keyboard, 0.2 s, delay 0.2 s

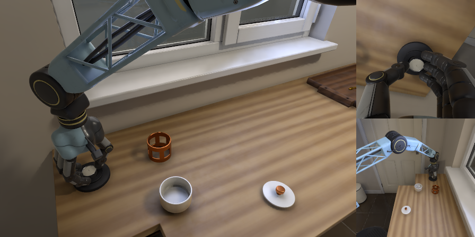R -246 481 412, -7 100 7, -75 0 -66, 33, tips 0 -27 176, 30 21 177, 0 29 179, -30 21 177. Base. Camera 522, 0 60 80, 100 -1 0

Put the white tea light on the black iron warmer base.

> z2 thumb 0 -1 -1 middle 0 2 0
